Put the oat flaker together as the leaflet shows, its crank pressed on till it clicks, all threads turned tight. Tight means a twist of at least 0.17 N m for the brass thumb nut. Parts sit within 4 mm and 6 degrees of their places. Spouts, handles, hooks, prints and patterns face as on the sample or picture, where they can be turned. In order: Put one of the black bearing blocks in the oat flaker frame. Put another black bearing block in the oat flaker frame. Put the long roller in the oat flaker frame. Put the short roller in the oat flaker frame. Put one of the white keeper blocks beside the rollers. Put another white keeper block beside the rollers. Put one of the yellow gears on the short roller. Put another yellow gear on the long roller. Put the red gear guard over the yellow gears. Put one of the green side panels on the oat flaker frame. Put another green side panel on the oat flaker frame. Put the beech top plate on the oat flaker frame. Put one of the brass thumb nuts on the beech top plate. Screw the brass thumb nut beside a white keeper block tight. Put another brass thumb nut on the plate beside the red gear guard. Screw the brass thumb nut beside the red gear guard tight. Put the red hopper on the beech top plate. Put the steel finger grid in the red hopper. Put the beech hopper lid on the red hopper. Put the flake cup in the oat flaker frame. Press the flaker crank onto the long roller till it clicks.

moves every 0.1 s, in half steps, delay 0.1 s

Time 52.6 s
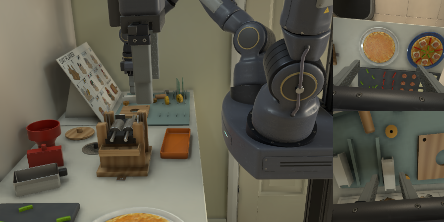C521 R460606592500600500497500400040e520499575 L493538365500600500496500400110e564468395

R502510500e498510507
R500522500e492518508
R500534500501500498500e485524506
R500536498
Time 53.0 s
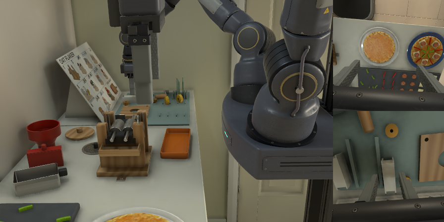C521 R460610592500600500497500400040e519502576 L493538365500600500496500400110e564468395

R501530498
R502516500
hold
R502500500
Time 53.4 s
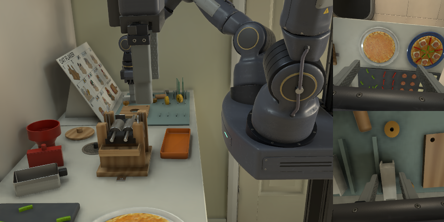C521 R460614592501600500497500400040e517505576 L493538365500600500496500400110e564468395

R502500500500500500482
hold
R502498500
hold
hold
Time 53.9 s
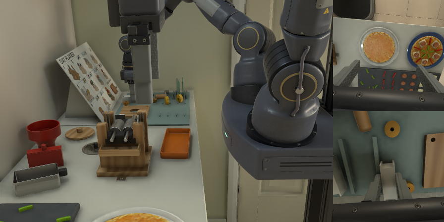C521 R460615592501600500497500400025e517505576 L493538365500600500496500400110e564468395

hold
R502482500
R501464498
R503438485
R503418468
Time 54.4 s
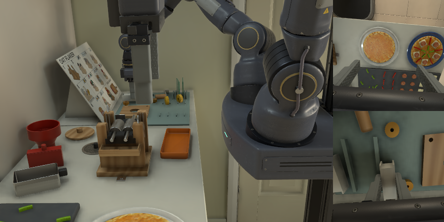C521 R460610592501600500497500400025e519501575 L493538365500600500496500400110e564468395

R505414443
R508424420
R508438404
R508448397
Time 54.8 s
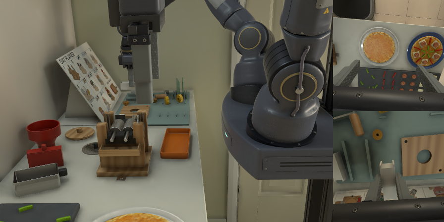C521 R461594579501600501497501400025e525489567 L493538365500600500496500400110e564468395

R507456393
R509460391
R509466391498500500500
R509468391
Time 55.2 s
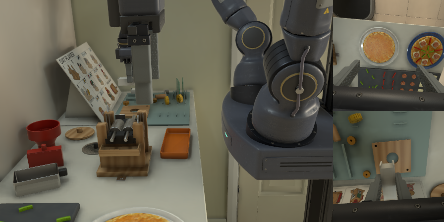C521 R462585557501600501497501400025e527482559 L493538364500600500496500400110e564468395

R509472391
R510474389
R510476389
R508478389
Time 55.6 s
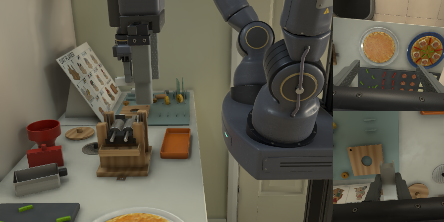C521 R464580534501600500497500400025e527479551 L493538364500600500496500400110e564468395

R507480385e483498465
R510482387
R510484387
R510484387
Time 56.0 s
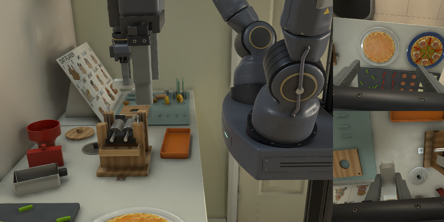C521 R465576510501600500497500400025e523479543 L493538364500600500496500400110e564468395

R508486387
R508490389
R510492389
R510494387
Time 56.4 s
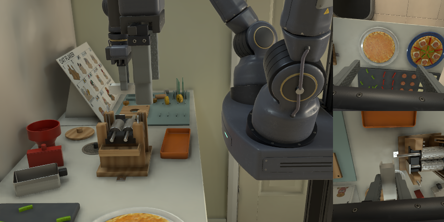C521 R467574487501600500497500400025e518480531 L493538364500600500496500400110e564468395

R509498385
R510502387
R508512395
R508520405
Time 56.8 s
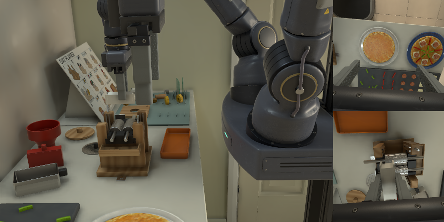C521 R468574463501600500497500400025e514484515 L493538364500600500496500400110e564468395

R506528439e480526458
R504530474
R501520498
hold
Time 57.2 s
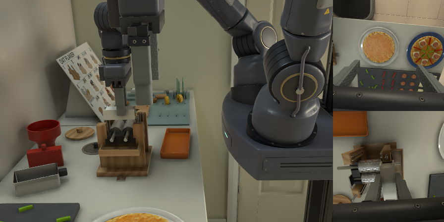C521 R469580451501600500497500400025e510488509 L493538364500600500496500400110e564468395

hold
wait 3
R501498504
hold
R501498504
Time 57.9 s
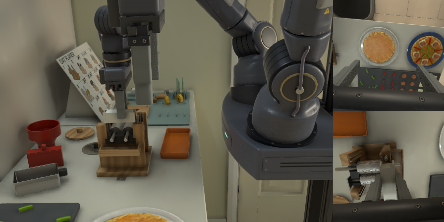C521 R469580452501600500497500400025e510488509 L493538364500600500496500400110e564468395

hold
hold
R500500502
R500504502500502502500
R501510504
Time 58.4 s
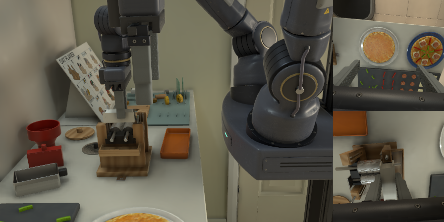C521 R468580452500600500496500400025e510488509 L493538364500600500496500400110e564468395

R503514503
R502526501
R500534502
R503532503
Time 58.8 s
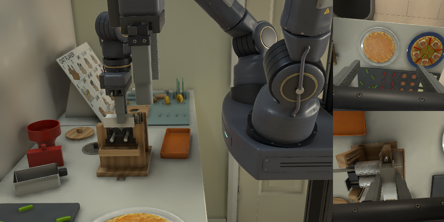C521 R468586452500600500496500400025e509490508 L493538364500600500496500400110e564468395

R502520501
R502508501
hold
hold
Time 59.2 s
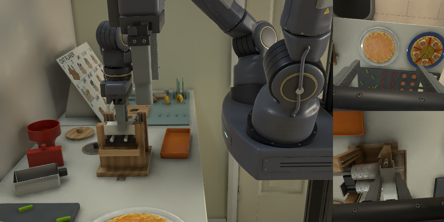C521 R468589452500600500496500400025e508491507 L493538364500600500496500400110e564468395

R502498501498500500510
R502498501498500500508
hold
hold
hold
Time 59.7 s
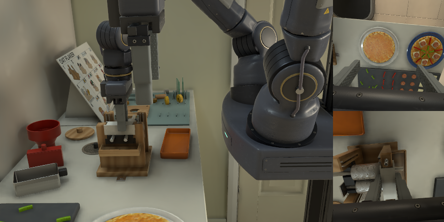C521 R468589452500600500496500400033e508491508 L493538364500600500496500400110e564468395

hold
R501496504
R501484504
R499468504
R486450520
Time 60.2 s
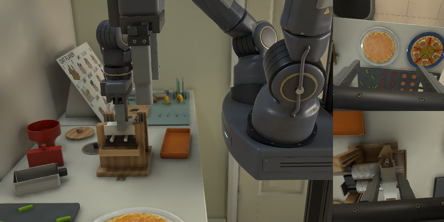C521 R468587452500600500496500400033e509490509 L493538364500600500496500400110e564468395

R471442544502500500507
R462458575501500498500
R464478597499498496500
R469494610499498494500
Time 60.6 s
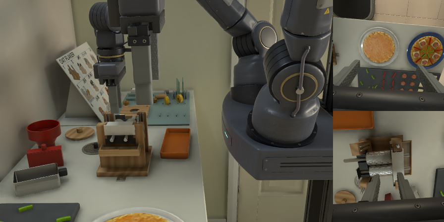C521 R462577463501600500496500400040e510487518 L493538364500600500496500400110e564468395

R475498617501500494500
R480502616501500496500
R483504617501500496500e504502567
R485506617501498494500
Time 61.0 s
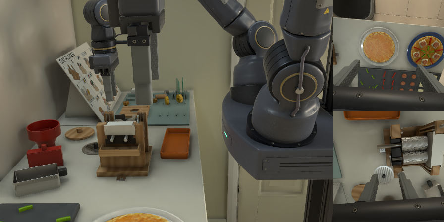C521 R457577486504600500497500400040e511486532 L493538364500600500496500400110e564468395

R487508616501498494500
R488506614501500494500
R491508615501500494500
R492510613
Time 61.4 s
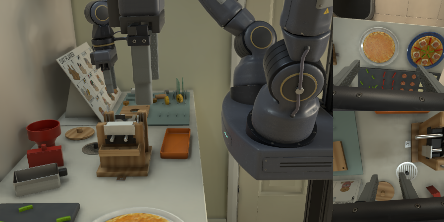C521 R454579510509600500498500400040e512487543 L493538364500600500496500400110e564468395

R493512615501498496500
R495512616501498494500
R496512614501500494500
R497514618501500494500
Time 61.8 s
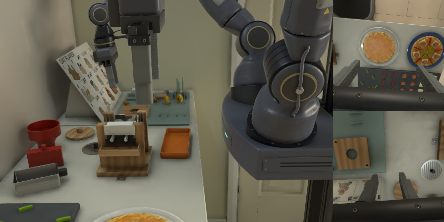C521 R452582533513599500499500400040e513490552 L493538364500600500496500400110e564468395

R497514616
R498516612499498496500
R501516615501500494500
R501518615501500494500
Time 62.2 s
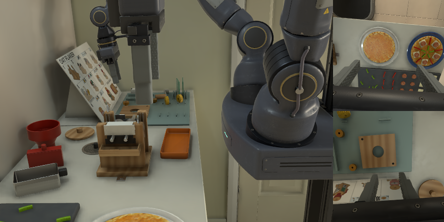C521 R451585557517599499499499400040e512495560 L493538364500600500496500400110e564468395

R501520615501500494500e489544542
R503522615501498494500
R504522610501498496500
R506522610501498496500
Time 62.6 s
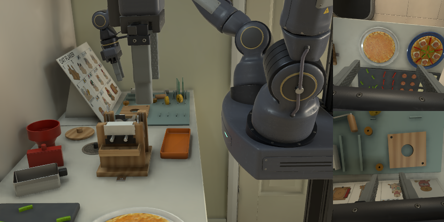C521 R451589581522598499500499400040e510505568 L493538365500600500496500400110e564468395

R507526614501500496500
R506530612501500496500
R508534609501500496500
R512542602
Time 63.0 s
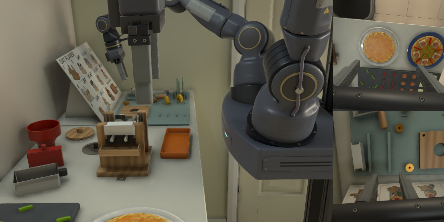C521 R452595604525597499500499400040e506520574 L493538365500600500496500400110e564468395

R513548589
R514542556500500500500
R509534522
R505518505
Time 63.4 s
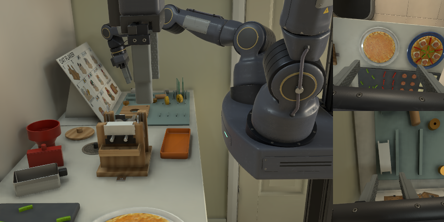C521 R454604619526596499500499400040e504536578 L493538365500600500496500400110e564468395

hold
hold
hold
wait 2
R503498495
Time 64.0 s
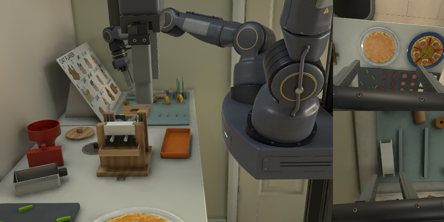C521 R454606620526597499500499400040e504536578 L493538365500600500496500400110e564468395

hold
hold
R501498498
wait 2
R506504499
